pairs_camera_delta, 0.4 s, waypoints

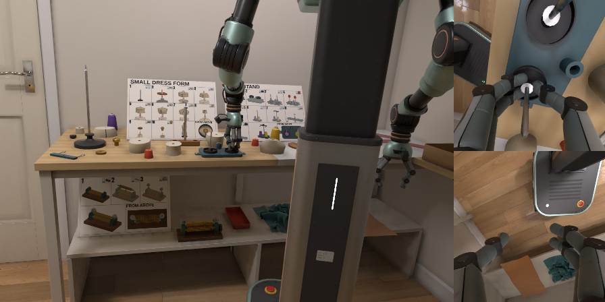R 562 109 1154, -6 96 27, -99 -9 10, 59, tips 0 -39 145, 12 38 146, -12 38 146. L 19 -17 1389, -5 96 27, -45 -26 85, 7, tips 0 12 145, 12 -11 146, -12 -12 147. Base. Camera 1151, 6 -96 -27

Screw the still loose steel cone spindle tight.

R: rotation rx=+0.0 ry=+0.0 rz=-0.1 grip=+1 thumb thumb_x=+0 thumb_y=+0 thumb_z=+0 index index_x=+0 index_y=+0 index_z=+0 middle middle_x=+0 middle_y=+0 middle_z=+0 | L: position x=+1 y=+0 z=+0 rotation rx=-1.1 ry=+19.4 rz=+5.4 grip=-7 thumb thumb_x=+0 thumb_y=-10 thumb_z=-4 index index_x=+0 index_y=+7 index_z=-3 middle middle_x=+0 middle_y=+8 middle_z=-3
